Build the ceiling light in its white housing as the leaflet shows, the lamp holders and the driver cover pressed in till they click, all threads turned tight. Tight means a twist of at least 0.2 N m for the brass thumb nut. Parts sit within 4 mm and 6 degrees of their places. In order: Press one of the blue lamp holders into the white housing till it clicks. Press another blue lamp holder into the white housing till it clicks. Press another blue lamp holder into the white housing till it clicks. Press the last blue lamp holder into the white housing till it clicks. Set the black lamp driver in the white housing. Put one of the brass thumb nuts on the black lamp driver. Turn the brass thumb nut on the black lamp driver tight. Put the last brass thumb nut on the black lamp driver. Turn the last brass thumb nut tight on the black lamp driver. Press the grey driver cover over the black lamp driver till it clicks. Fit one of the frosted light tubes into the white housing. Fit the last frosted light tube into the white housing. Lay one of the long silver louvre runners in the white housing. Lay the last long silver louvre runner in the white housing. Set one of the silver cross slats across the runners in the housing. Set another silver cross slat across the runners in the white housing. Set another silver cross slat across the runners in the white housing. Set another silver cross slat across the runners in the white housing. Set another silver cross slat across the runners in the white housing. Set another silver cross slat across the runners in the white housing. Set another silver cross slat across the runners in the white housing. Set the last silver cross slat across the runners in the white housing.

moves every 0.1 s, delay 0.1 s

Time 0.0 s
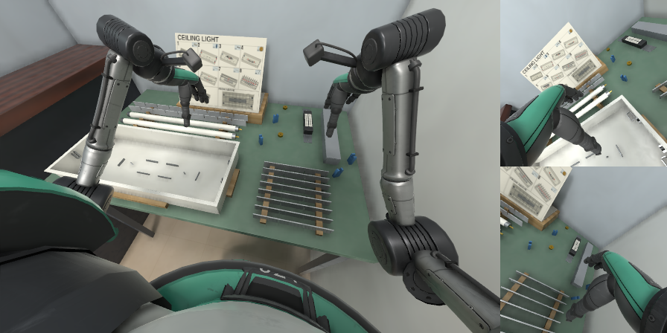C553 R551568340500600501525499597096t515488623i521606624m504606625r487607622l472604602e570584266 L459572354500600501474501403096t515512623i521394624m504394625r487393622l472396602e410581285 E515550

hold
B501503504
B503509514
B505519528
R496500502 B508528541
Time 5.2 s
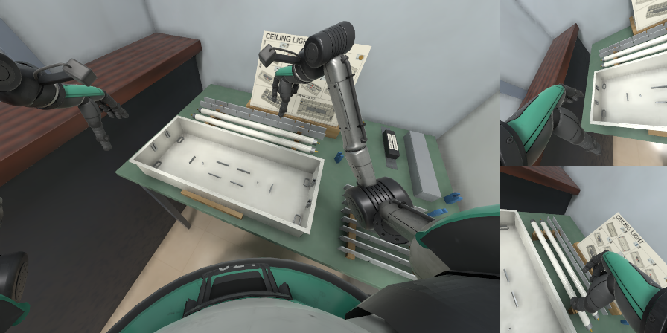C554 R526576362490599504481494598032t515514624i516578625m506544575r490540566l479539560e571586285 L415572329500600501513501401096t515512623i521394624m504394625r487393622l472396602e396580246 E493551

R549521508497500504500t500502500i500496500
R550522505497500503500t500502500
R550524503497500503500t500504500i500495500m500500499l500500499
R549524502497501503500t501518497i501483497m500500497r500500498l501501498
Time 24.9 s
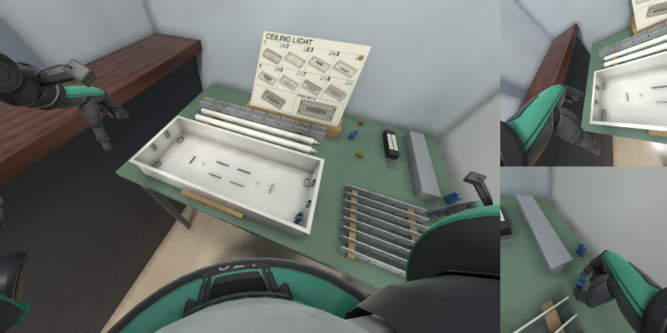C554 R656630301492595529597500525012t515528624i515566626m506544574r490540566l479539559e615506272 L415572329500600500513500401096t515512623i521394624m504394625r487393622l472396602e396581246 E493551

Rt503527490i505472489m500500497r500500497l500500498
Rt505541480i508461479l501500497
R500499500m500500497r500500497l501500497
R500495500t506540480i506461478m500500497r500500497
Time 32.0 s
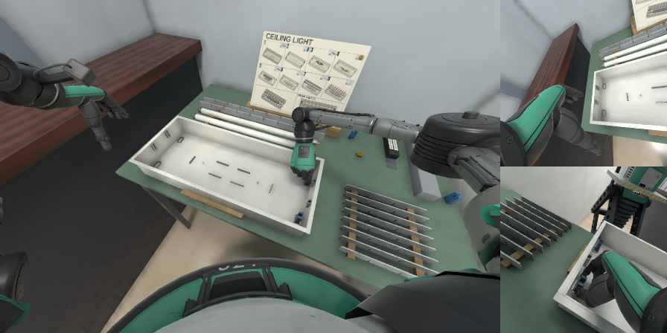C554 R554629332529595493474501404009t516530624i515564625m507545563r490543556l478541551e589554300 L415572329500600501513501401096t515512623i521394624m504394625r487393622l472396602e396580246 E493551

R501510499
R501512500
R501512500
R501512499
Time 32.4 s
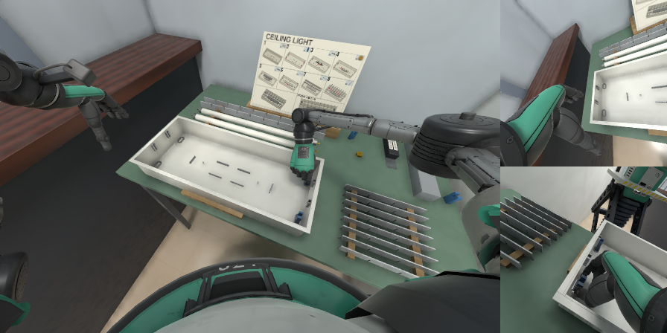C554 R554630332529595493474501404009t517530624i515564625m507545563r490543556l478541551e588554301 L415572329500600501513501401096t515512623i521394624m504394625r487393622l472396602e396581247 E493551

hold
hold
R501510499
R502507499
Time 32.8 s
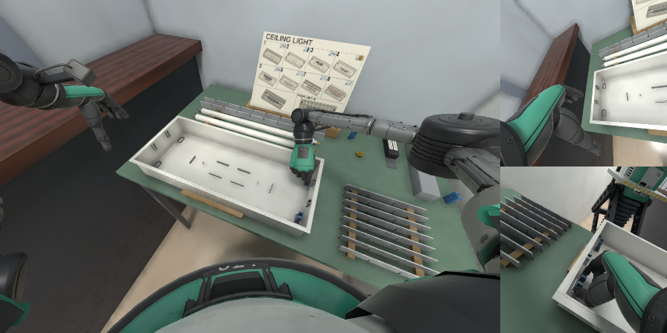C554 R554630332530595493474501403009t518530624i515564625m507545563r490543556l478541551e588554300 L415572329500600501513501401096t515512623i521394624m504394625r487393622l472396602e396581247 E493551

R502503499
R501500500
R501498500
R501497499
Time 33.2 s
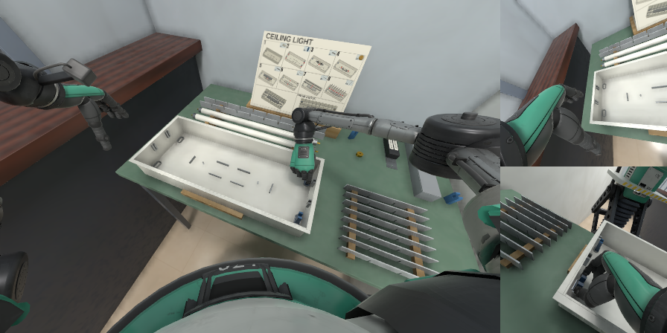C554 R554629331529595493474500403009t517530624i515564625m507545563r490543556l478541551e589554300 L415572329500600500513500401096t515512623i521394624m504394625r487393622l472396602e396580246 E493551

R500497499
R500497500
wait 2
R500498499t502521493i504478492
R500499499t501500500i500499500
Rt500499500i500501500
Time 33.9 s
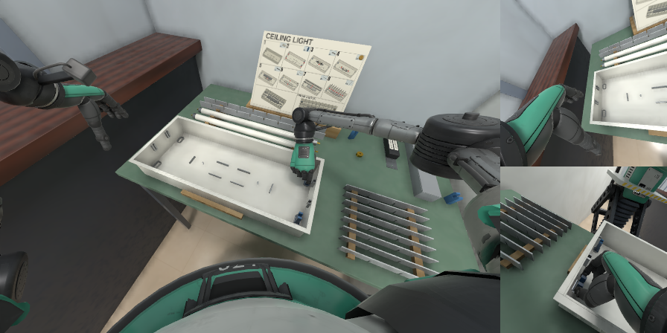C554 R554629331529595492474500404011t516529624i515565625m507545563r490543556l478541551e589554299 L415572329500600500513500401096t515512623i521394624m504394625r487393622l472396602e396580246 E493551

Rt500499500i500502500
Rt500499500i500502500
R500500500t500499500i500502500
Rt500493500i500506500m500499504r500500503l500499503
Rt499494500m500498507r500499503
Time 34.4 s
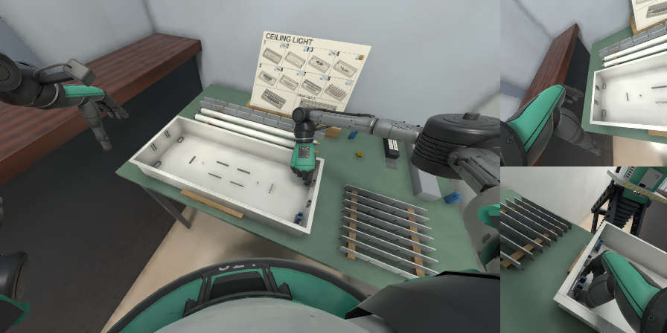C554 R554629331529595493474501404015t516526624i515568625m507545563r490543556l478541551e589554299 L415572329500600500513501401096t515512623i521394624m504394625r487393622l472396602e396580246 E493551

Rt499496500m500498507r500498507l501498506
Rm500500506r500499504
Ri500501500m500501504r500500504l500500503
R499497500m500501503r500500502l500500502
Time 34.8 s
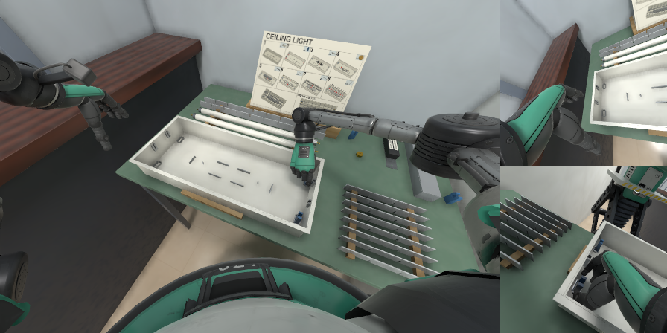C554 R554629331529595493474501404022t515521624i515573625m507543572r490541562l479539557e589554300 L415572329500600501513501401096t515512623i521394624m504394625r487393622l472396602e396580246 E493551

R498492501r500500502
R495483502t500501500r500500502
R492475502i500498500r500500502l501500501e500488504
R489466503l501500501
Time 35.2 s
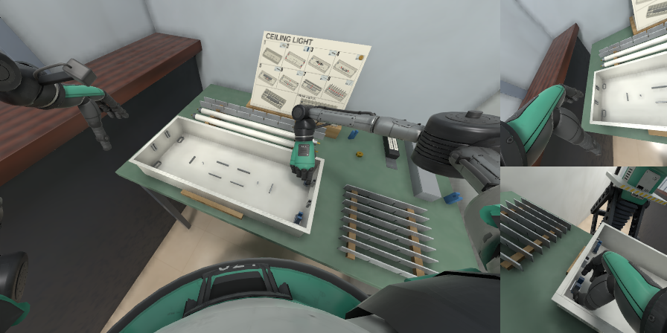C554 R553624332529595493474501404022t515522624i515574625m507544574r490541565l478539558e589551300 L415572329500600500513500401096t515512623i521394624m504394625r487393622l472396602e396580246 E493551

R487458503r500499501
R489452503e501479505
R492448503e501467506
R496447502e502460504
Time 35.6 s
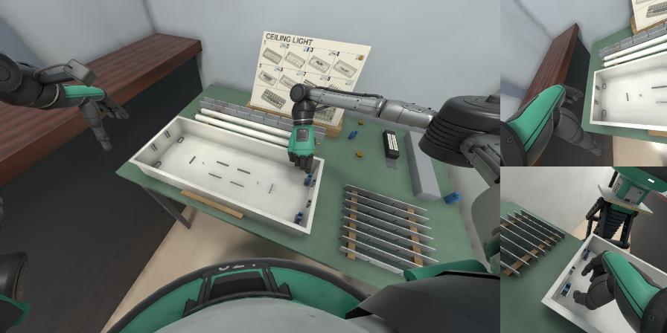C554 R548606333529595493474501403021t515522624i515572625m507544574r490540566l479539559e590541302 L415572329500600500513500401096t515512623i521394624m504394625r487393622l472396602e396580246 E493551

R499446501e501457502
R500448500e500461500
R500452500499501500500e500467498
R500464500e499476498
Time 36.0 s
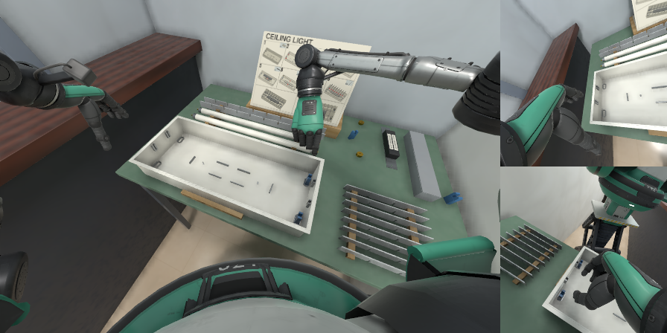C554 R547584333529595493474501403021t515522624i515572625m507544574r490540566l479539559e591525302 L415572329500600500513500401096t515512623i521394624m504394625r487393622l472396602e396581246 E493551

R500477500
R500489501
R500497500
hold
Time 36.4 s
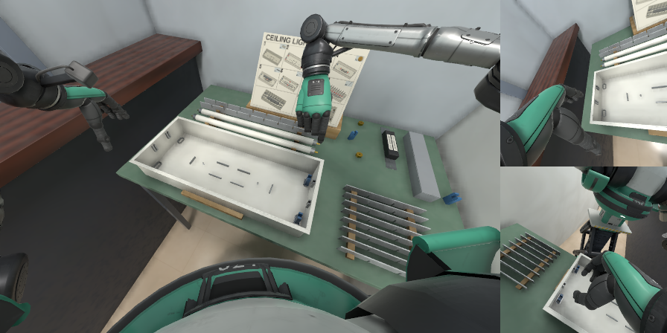C554 R547576333529595492473500404021t515522624i515572625m507544574r490540566l479539559e591522302 L415572329500600500513500401096t515512623i521394624m504394625r487393622l472396602e396581246 E493551

hold
L500500500
R500504500e501512501 L500504500e499505502
R500511500e502521502 L500511500e497511502
R501520501e503527503 L500519500e496518502
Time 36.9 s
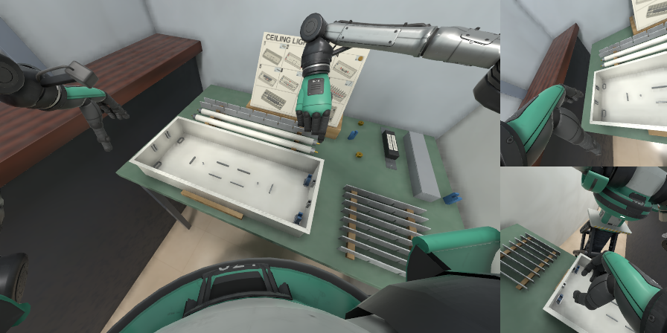C554 R547576333529595492473500404021t515522624i515572625m507544574r490540566l479539559e591525302 L415572329500600501513501401096t515512623i521394624m504394625r487393622l472396602e395581246 E493551

R500523501e503527503 L500523501e496522501
R500528500e502529504 L500528501e497525499
R500528500499500500500e502528504 L500528500499500500500e497525499
R500525500e502526504 L500524500e497523500
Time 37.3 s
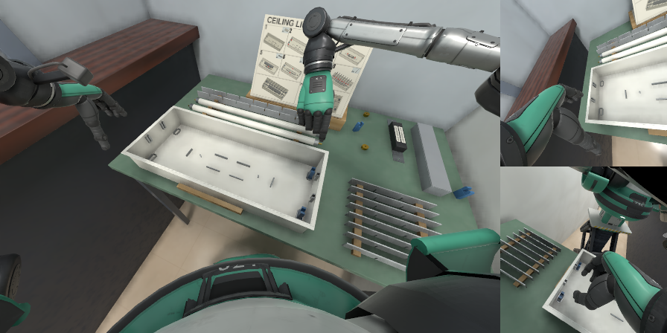C556 R548577330529595492473500404021t515522624i515572625m507544574r490540566l479539559e593526300 L415573326500600500513500401096t515512623i521394624m504394625r487393622l472396602e394581242 E493551

R500520500e503523503 L500520500e497521502
R500518500e504522503 L500519500e497521502
R500520500e504523504 L500520500e497522501
R500520500e504523504 L500520500e497521502
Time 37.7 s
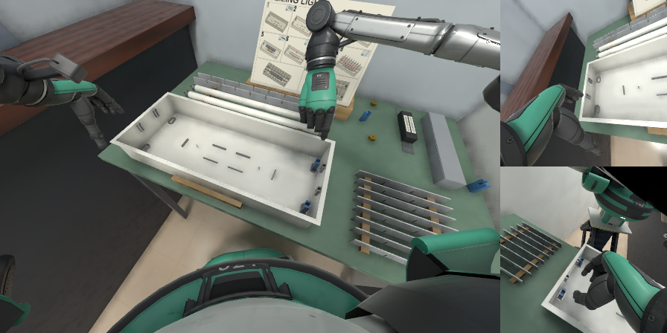C558 R548576327529595491473499404021t515522624i515572625m507544574r490540566l479539559e595526298 L416572323500600499513500401096t515512623i521394624m504394625r487393622l472396602e394580240 E493551

R500519500e504522503 L500519500e496521502
R500519499e504523503 L500519499e496521502
R500519499e504523504 L499518499e495521502
R500515499501500500500e505521503 L500514499501500500500e495519505
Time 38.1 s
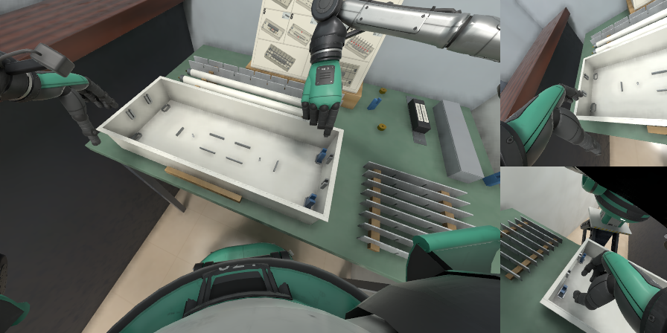C560 R549574323529595491473499404021t515522624i515572625m507544574r490540566l479539559e597526296 L416571319500600500513500401096t515512623i521394624m504394625r487393622l472396602e393579237 E493551

R500508500e504516502 L500508499e494514506
R500501499 L500501499e496505503
Le498499501
hold
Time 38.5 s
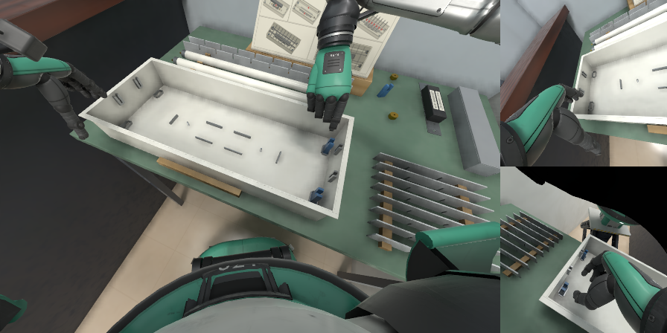C562 R549570319529595492473500404021t515522624i515572625m507544574r490540566l479539559e599522293 L417566316500600501513501401096t515512623i521394624m504394625r487393622l472396602e391575235 E493551

hold
hold
R500501501 B500500503
B500500514
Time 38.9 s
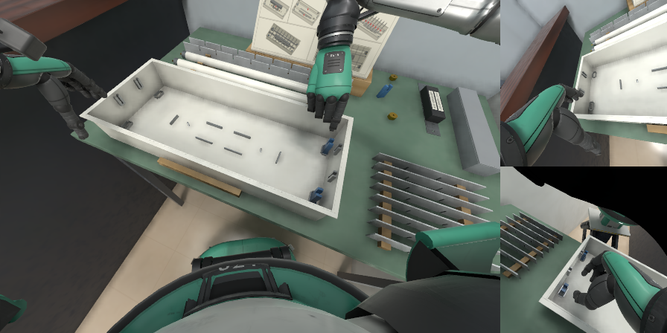C562 R549570319529595492473500404021t515522624i515572625m507544574r490540566l479539559e598523293 L417566316500600500513500401096t515512623i521394624m504394625r487393622l472396602e391575235 E493551

B500500530
B501501546
B501501558
B501501566
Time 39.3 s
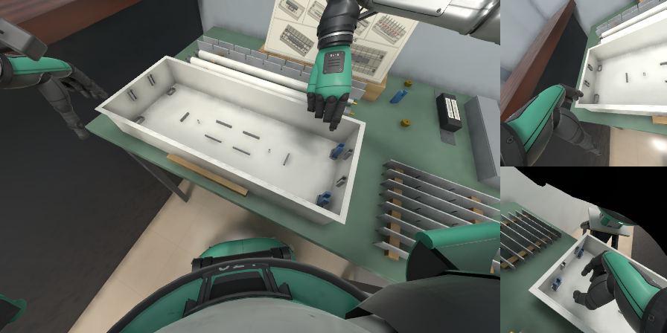C562 R549570320529595492473500404021t515522624i515572625m507544574r490540566l479539559e596523296 L417566316500600500513500401096t515512623i521394624m504394625r487393622l472396602e390575233 E493551

B500500568
B500500564
B500500555
B501501541
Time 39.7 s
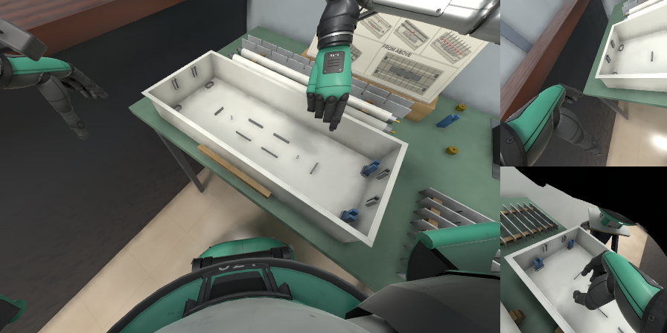C562 R549570320529595492473500404021t515522624i515572625m507544574r490540566l479539559e597523295 L417566316500600500513500401096t515512623i521394624m504394625r487393622l472396602e391575233 E493551

B501501524
hold
hold
hold
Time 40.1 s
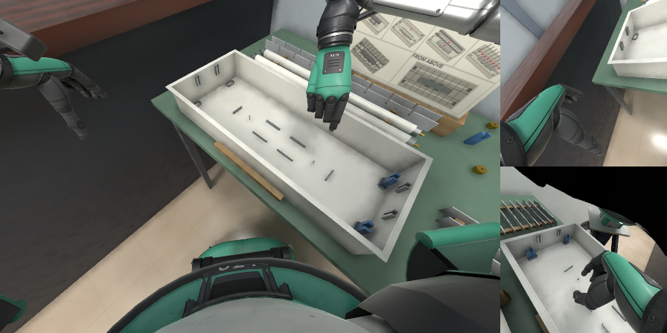C562 R549570319529595492473500404021t515522624i515572625m507544574r490540566l479539559e599523293 L417566316500600500513500401096t515512623i521394624m504394625r487393622l472396602e392575235 E493551

hold
hold
hold
E492495
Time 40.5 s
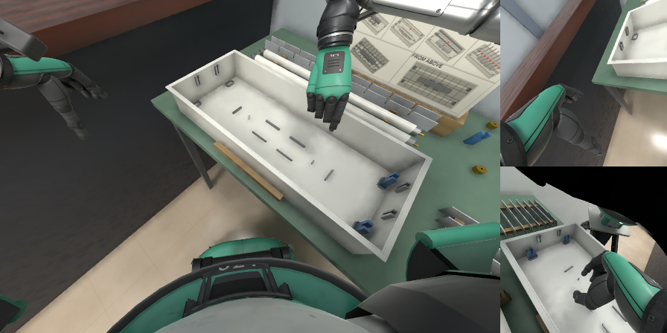C562 R549570320529595492473500404021t515522624i515572625m507544574r490540566l479539559e599523293 L417566316500600500513500401096t515512623i521394624m504394625r487393622l472396602e391575235 E493551

E468481
E438463
E415450
E413449
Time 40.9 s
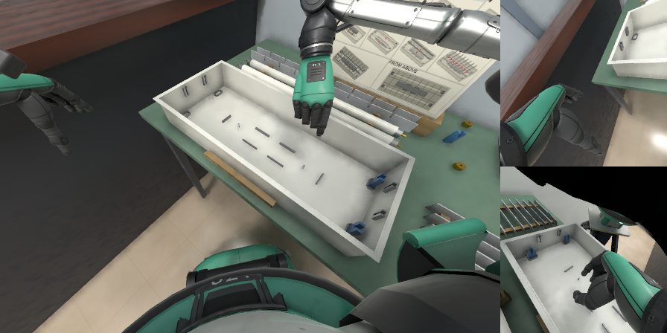C556 R536572324530595496487500401021t515522624i515572625m507544574r490540566l479539559e588525305 L405568302500600500527500404096t515512623i521394624m504394625r487393622l472396602e392577218 E484546

E435462
hold
hold
hold
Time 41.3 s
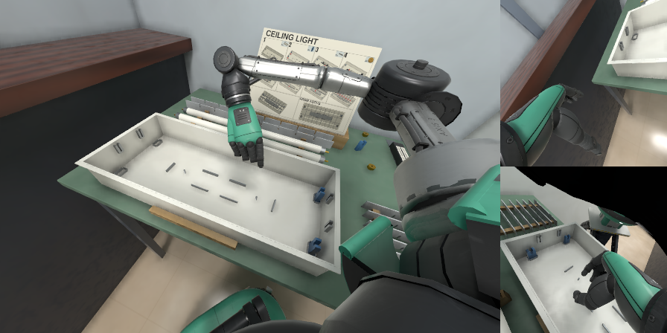C546 R510576328530595504514500401021t515522624i515572625m507544574r490540566l479539559e566528324 L390572272500600500551500414096t515512623i521394624m504394625r487393622l472396602e398580188 E469537

hold
hold
hold
R503499502500505500500t500498500i500501500e506496498
R506498504501512500500t500497500i500502500e512492496
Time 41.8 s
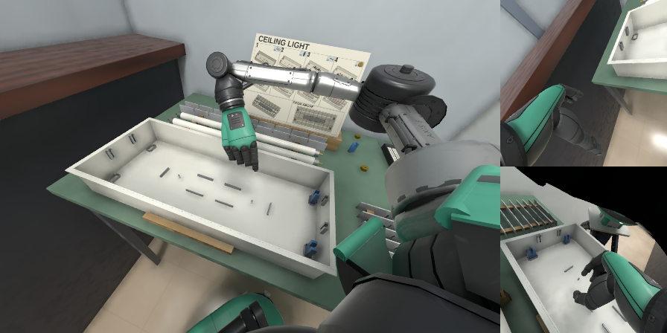C546 R509576328530595504514500401021t515522624i515572625m507544574r490540566l479539559e565528324 L389572271500600500552500415096t515512623i521394624m504394625r487393622l472396602e399580187 E468537

R512497508502522501500i500502500e521495494
R516497511503529501500e529499491
R520497514503535501500e536501487
R521496515503537501500
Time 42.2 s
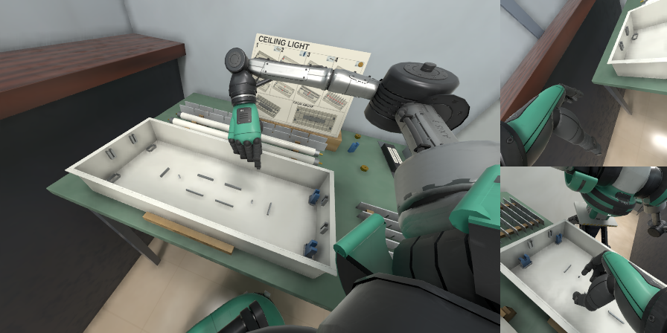C546 R514575332529596497480503402024t515519624i515574625m507544574r490540566l479539559e577527320 L389572271500600500552500415096t515512623i521394624m504394625r487393622l472396602e399580187 E468537

R523497516502538501500
R525497516502537500500
R527497517501537499500
R528497518501538499500
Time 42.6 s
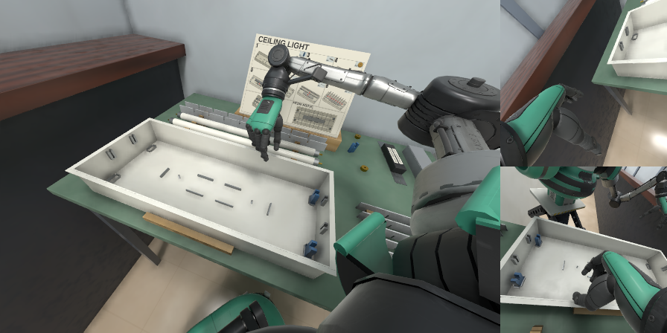C546 R524574338523596485432505427025t515519624i515574625m507544574r490540566l479539559e592529312 L389572271500600500552500415096t515512623i521394624m504394625r487393622l472396602e399581187 E468537

R529498519501538498500
R530499519501537498500
R530499519500537499500
R530500519500538499500
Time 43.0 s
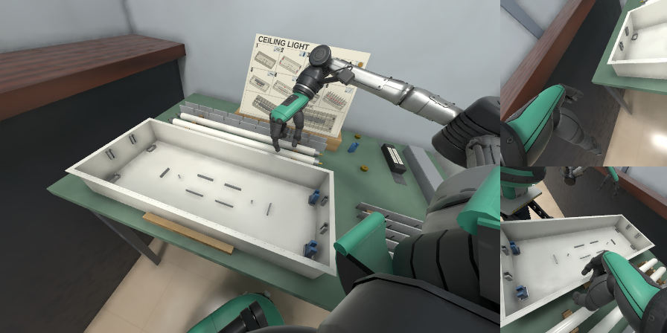C546 R536573346514596475404507474025t515519624i515574625m507544574r490540566l479539559e604533302 L389572271500600500552500415096t515512623i521394624m504394625r487393622l472396602e399581187 E468537

R531500520500538498500
R532500520501537498500
R533500519501537498500
R533500519501538498500e515509474
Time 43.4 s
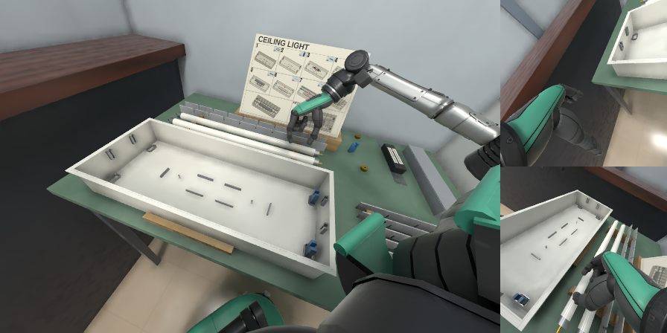C546 R548573354500596470404509528025t515519624i515574625m507544574r490540566l479539559e612535291 L389572271500600500552500415096t515512623i521394624m504394625r487393622l472396602e399581187 E468537

R534501519500538498500e514509475
R535502519500537498500e512508477
R535501518500537499500e510505478
R536503517500538498500e509505480
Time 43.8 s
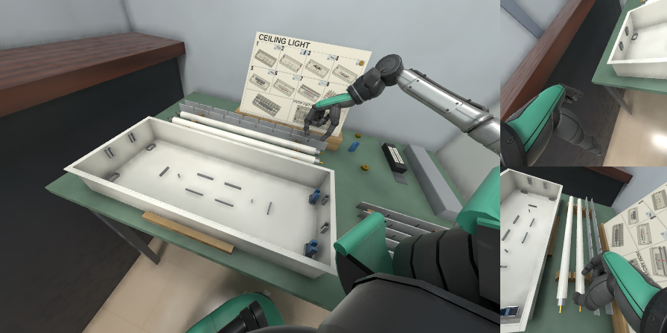C546 R562573362486595474433511574025t515519624i515574625m507544574r490540566l479539559e617538281 L390571271500600500552500415096t515512623i521394624m504394625r487393622l472396602e399580187 E468537

R536503517501538498500e507504481
R536504516501538498500e506503482
R537505515501537498500
R537505514501537498500
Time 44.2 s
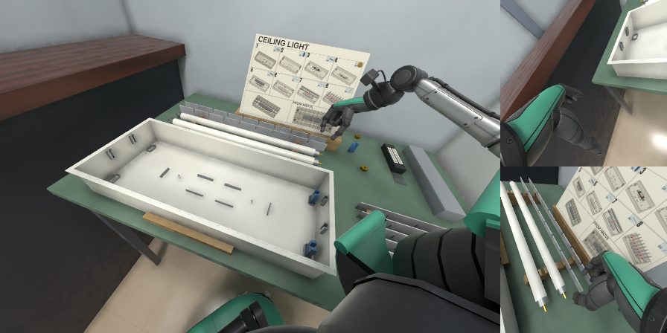C546 R577575370476596485482511598025t515519624i515574625m507544574r490540566l479539559e620540274 L389572271500600500552500415096t515512623i521394624m504394625r487393622l472396602e399581187 E468537

R538506513501538498500
R537506512501538498500
R537506510502538498500e501499497
R536507509502538498500
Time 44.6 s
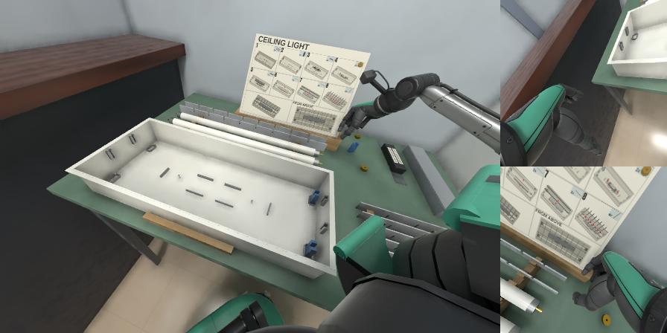C546 R593577376473596500536510593025t515519624i515574625m507544574r490540566l479539559e620538271 L389572271500600500552500415096t515512623i521394624m504394625r487393622l472396602e399581187 E468537

R536508507503538498500
R535509506504538497500
R534510505505537497500
R532511504505534497500e497501511
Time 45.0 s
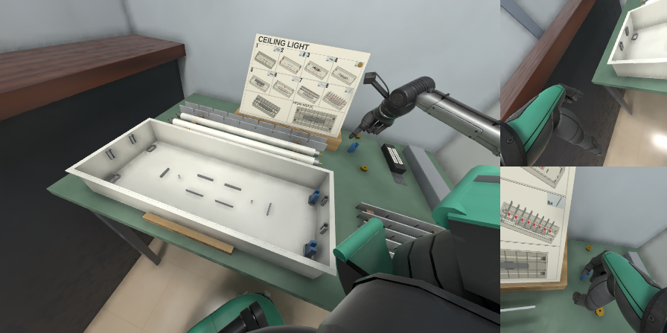C546 R608580380479596519579505561025t515519624i515574625m507544574r490540566l479539559e620537273 L389572271500600500552500415096t515512623i521394624m504394625r487393622l472396602e399581187 E468537

R525514504504527497500
R516516505503520498500
R507516505501511498500
R502513503
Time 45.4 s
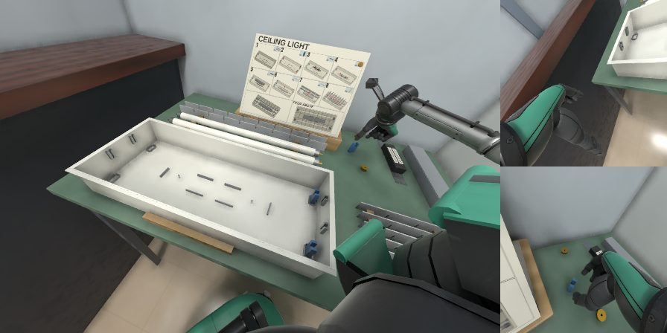C546 R618586382490595530596501529025t515519624i515574625m507544574r490540566l479539559e619537278 L389572271500600500552500415096t515512623i521394624m504394625r487393622l472396602e399581187 E468537

hold
R500502500
hold
hold
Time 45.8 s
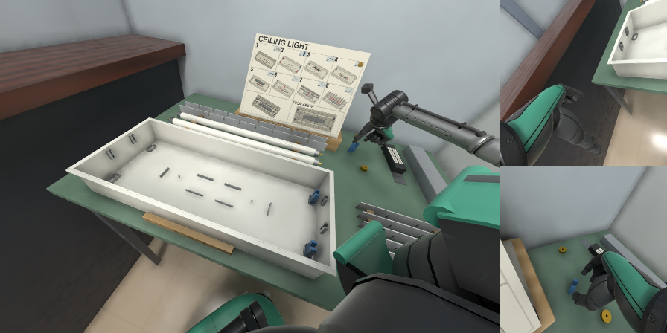C546 R618589383492595530596500528025t515519624i515574625m507544574r490540566l479539559e618537278 L389572271500600500552500415096t515512623i521394624m504394625r487393622l472396602e399580187 E468537

hold
R500502501
R500506502
R500511503500500501500
R500515504
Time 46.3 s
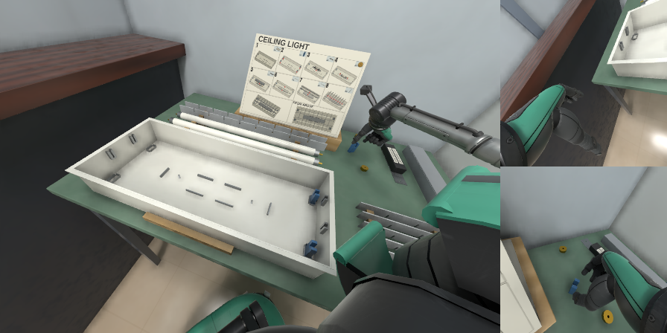C546 R618591384491595530596500528025t515519624i515574625m507544574r490540566l479539559e618537279 L389572271500600500552500415096t515512623i521394624m504394625r487393622l472396602e399580187 E468537

R500515504
R500513504
R500509503
R500506501
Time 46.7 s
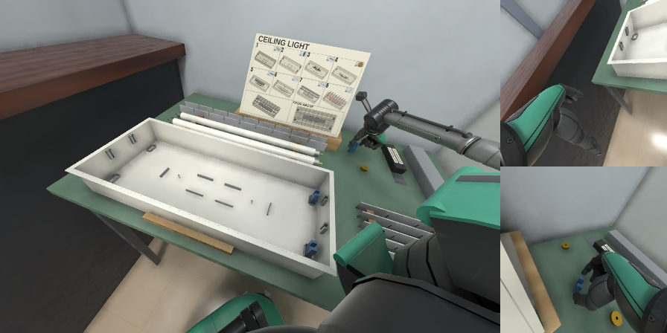C546 R618597386491595529596501528025t515519624i515574625m507544574r490540566l479539559e617537282 L389572271500600500552500415096t515512623i521394624m504394625r487393622l472396602e399580187 E468537

hold
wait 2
Rt500506500i500494500
Rt500511500i500489500
Rt500512500i501488500
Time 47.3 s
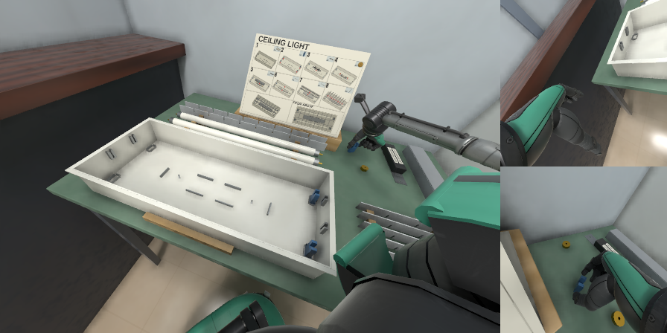C546 R618598386491595530596501528020t515522624i515571626m507544574r490540566l479539559e617537282 L389572271500600500552500415096t515512623i521394624m504394625r487393622l472396602e399580187 E468537

Rt500503500i500496499
Rt502516495i503483494m500500499r500500498l500500499
Rt503531487i505469485m500500497r500500497l500500497
Rt505541480i508461479
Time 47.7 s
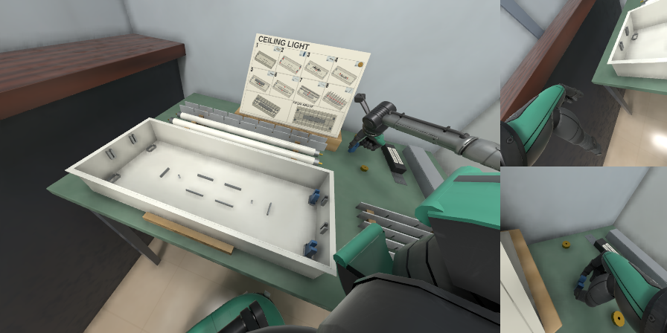C546 R618598386491595530596501528011t515528624i516564625m507544573r490540565l479539559e617537282 L389572271500600500552500415096t515512623i521394624m504394625r487393622l472396602e399580187 E468537

Rm500500497r500500497l501501497
R500497500i507460478m500500497r500500497
R500492500m500500497l501501498
R498484500t506539480m500500497r500500497l500500498
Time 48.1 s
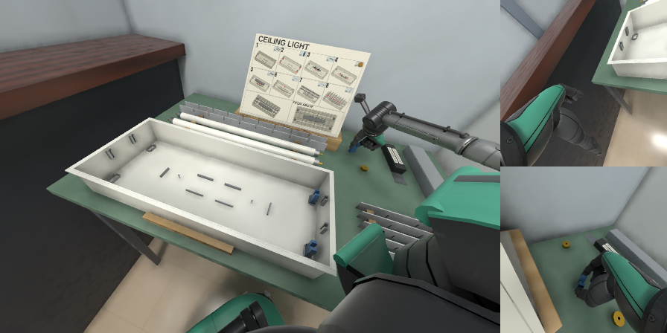C546 R618597386491595530596500528009t515530624i515564625m507544569r490540561l479540555e617537282 L389572271500600500552500415096t515512623i521394624m504394625r487393622l472396602e399580187 E468537

R495475499
R489467499500499500500m500500497r500501497l500500498
R480463498499497500500
R470465496498496501500m500500497r500501498l500501498
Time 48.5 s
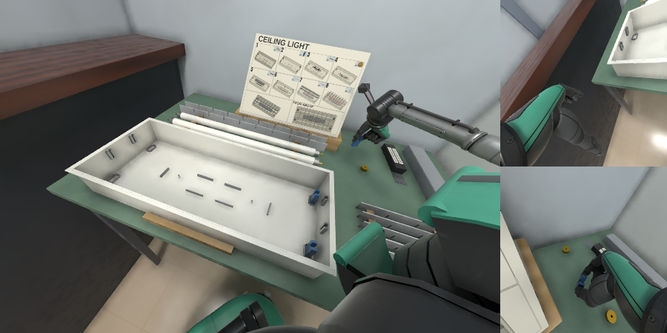C546 R615586385490595529596501529009t515531624i515564625m507544566r490540558l479540553e617536281 L389572271500600500552500415096t515512623i521394624m504394625r487393622l472396602e399580187 E468537

R460472495497495501500e498501506
R453480494497494501500e496502509
R448488494497493501500m500501499r500501499l500501499
R446493494498493501500
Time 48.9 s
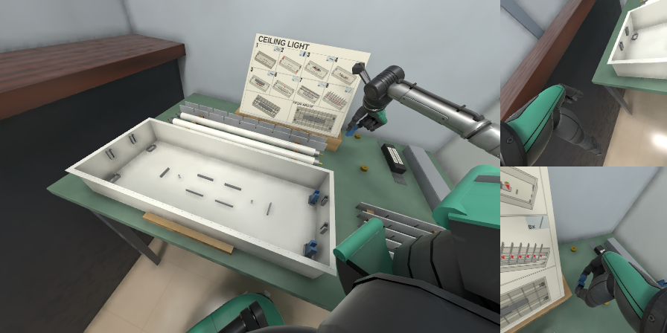C546 R598575382487596525593503536009t515531624i515565625m507544563r490541557l478541551e616536284 L389572271500600500552500415096t515512623i521394624m504394625r487393622l472396602e399580187 E468537

R445495496499492501500
R445496498499491501500r500502499
R445496500499491501500
R445496500500491501500
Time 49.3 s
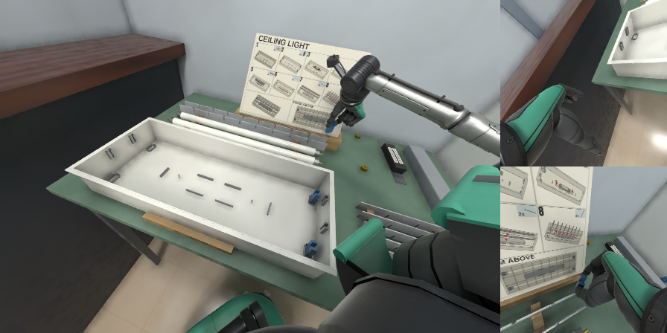C546 R575573381484596522588504547009t515531624i515565625m507545563r490543556l478542551e612535292 L389572271500600500552500415096t515512623i521394624m504394625r487393622l472396602e399580187 E468537

R444496500501491501500
R445496498500491501500
R445496496500491501500
R445497496501491501500
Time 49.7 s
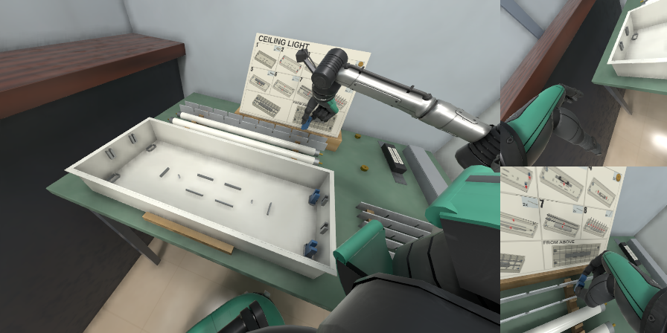C546 R551571380480596520581505558009t515531624i515565625m507545563r490543556l478542551e604533302 L389572271500600500552500415096t515512623i521394624m504394625r487393622l472396602e399580187 E468537

R445498495501491500500e478494523
R446498493500491500500e476492522
R446496492500492501500e473492522
R446498490500492501500
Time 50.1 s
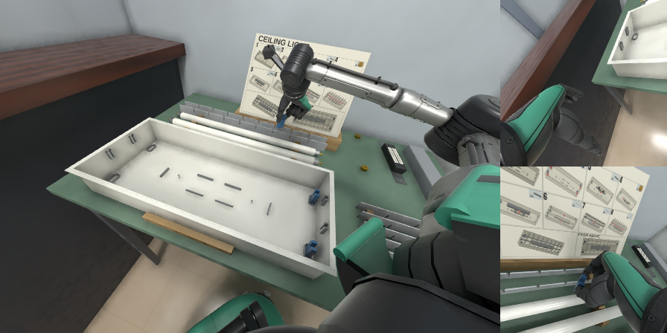C546 R528570377478596518573504568009t515531624i515565625m507545563r490543556l478542551e593531311 L389572271500600500552500415096t515512623i521394624m504394625r487393622l472396602e399581187 E468537

R445498490500492501500
R446499488500492500500
R446499487501492500500
R447500485501492500500e465495515
